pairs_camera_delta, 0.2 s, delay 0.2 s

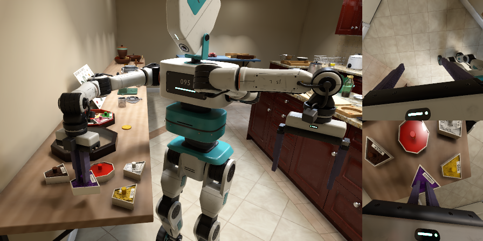R -327 189 783, -4 93 37, 94 16 -29, 18. L 331 149 649, -4 93 37, -84 -23 50, 128. Base. Camera 587, 4 -93 -37

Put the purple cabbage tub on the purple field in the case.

R: position x=-37 y=-55 z=+67 rotation rx=-0.9 ry=+21.1 rz=+8.3 grip=-6 | L: position x=+0 y=+0 z=+0 | base forward=+0 left=+0 turn_left=+0.0
